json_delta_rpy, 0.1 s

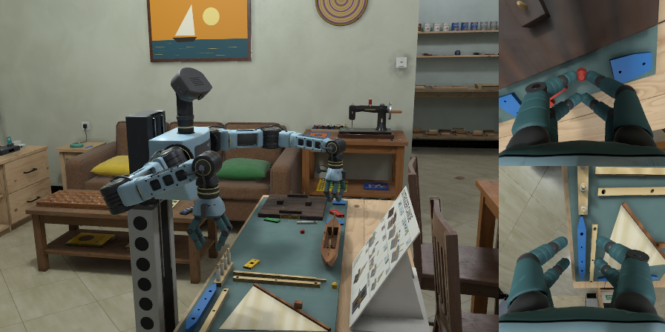R 300 -549 160, 0 0 -100, 100 0 0, 39, tips 19 -27 131, 19 28 131, -19 27 131, -19 -28 131. L 598 268 56, 0 0 -100, 38 92 0, 10, tips 19 13 130, 19 -14 130, -19 -6 127, -19 6 127. Base. Camera 695 -1833 687, -21 95 -23, 98 21 -2

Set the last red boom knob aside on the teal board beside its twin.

{"left": {"position": {"x": -12.2, "y": -24.6, "z": 1.2}, "grip": 0.00}}
